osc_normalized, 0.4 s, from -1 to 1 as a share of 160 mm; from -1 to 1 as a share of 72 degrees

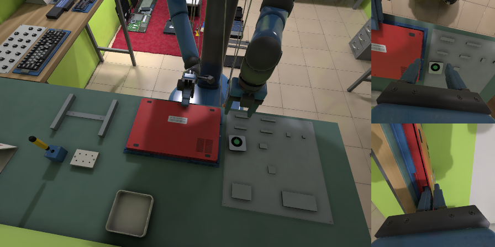R 534 -93 28, 100 0 0, 0 0 100, 10. L 593 90 117, 0 0 -100, 0 100 0, 63. Base. Camera 978 -31 633, -51 -7 -86, -16 99 2

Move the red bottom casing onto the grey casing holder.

[0.000, 0.000, 0.000, 0.000, 0.000, 0.000, 1.00, 0.000, 0.000, 0.000, 0.000, 0.000, 0.000, -0.34, 0.000, 0.000, 0.000]
